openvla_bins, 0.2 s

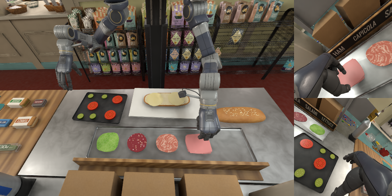R -387 -93 735, 6 67 74, -14 74 -66, 96, tips 15 -12 123, 21 106 124, 4 106 125, -13 107 122, -28 104 102. L 230 160 597, 6 67 74, 4 -74 67, 22, tips 12 -13 125, 16 -56 125, 6 -43 75, -10 -40 66, -21 -39 60. Base. Camera 617, -5 -67 -74

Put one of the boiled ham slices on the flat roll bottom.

128 128 128 128 128 128 255 128 128 128 128 128 128 128 128 128 128 128 128 128 128 128 128 128 128 128 128 128 65 128 128 128 128 128 128 128 128 128 128 128 128 128 128 128 128 128 128
